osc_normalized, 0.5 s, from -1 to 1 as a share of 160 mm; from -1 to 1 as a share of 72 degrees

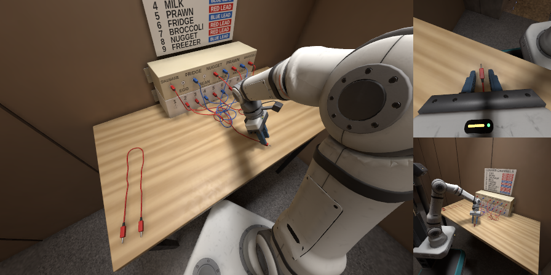R 414 118 38, -4 -57 -82, -100 7 0, 29. Base. Head 26 52. Camera -8 183 491, 56 27 -78, 43 -90 0

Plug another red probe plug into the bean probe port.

[0.003, -0.002, -0.103, -0.001, 0.000, 0.010, 0.48, 0.000, 0.000, 0.000, 0.000, 0.000]
